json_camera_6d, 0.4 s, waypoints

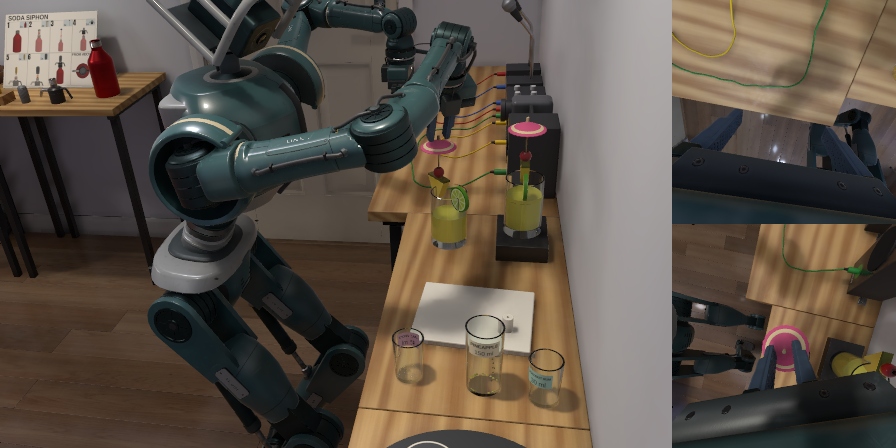R 204 -181 1330, 0 67 75, 97 -19 17, 23. L 160 -270 1604, 8 87 49, -23 49 -84, 110. Base. Camera 742, -8 -87 -49
{"right": {"position": [0.204, -0.181, 1.330], "rotation": [-0.252, -0.721, 0.646, 0.968, -0.188, 0.167], "gripper": 0.023}, "left": {"position": [0.160, -0.270, 1.604], "rotation": [0.969, 0.045, -0.245, -0.235, 0.492, -0.838], "gripper": 0.110}, "base": [0.000, 0.000, 0.000]}

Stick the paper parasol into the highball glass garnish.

{"right": {"position": [0.203, -0.192, 1.324], "rotation": [-0.252, -0.721, 0.646, 0.968, -0.188, 0.167], "gripper": 0.060}, "left": {"position": [0.160, -0.270, 1.604], "rotation": [0.968, 0.045, -0.245, -0.235, 0.492, -0.838], "gripper": 0.110}, "base": [0.000, 0.000, 0.000]}
